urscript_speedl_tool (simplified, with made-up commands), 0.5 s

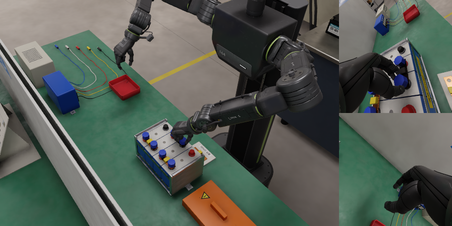R -185 787 1073, 0 100 0, -80 0 -61, 21, tips 13 16 105, 13 62 105, 5 36 62, -8 34 56, -18 33 50. L 50 900 763, 0 100 -1, 86 -1 -51, 19, tips 12 -23 104, 21 -55 106, 5 -54 105, -8 -35 48, -18 -33 44. Base. Camera 1055, 0 71 71, 100 0 0

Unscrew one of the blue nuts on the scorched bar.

right: speedl(in_tool([0.001, 0.000, 0.000, 0.00, 0.00, 0.00]), a=5)
right: rq_move(190)
right: set_thumb([0.000, 0.000, 0.000])
right: set_index([0.000, 0.000, 0.000])
right: set_middle([0.000, 0.000, 0.000])
right: set_ring([0.000, 0.000, 0.000])
right: set_little([0.000, 0.000, 0.000])
left: speedl(in_tool([0.001, 0.001, 0.000, 0.00, 0.03, -0.83]), a=5)
left: rq_move(242)
left: set_thumb([0.000, 0.000, 0.000])
left: set_index([0.000, 0.000, 0.000])
left: set_middle([0.000, 0.000, 0.000])
left: set_ring([0.000, 0.000, 0.000])
left: set_little([-0.001, -0.002, -0.002])
set_base([0.000, 0.000, 0.000])
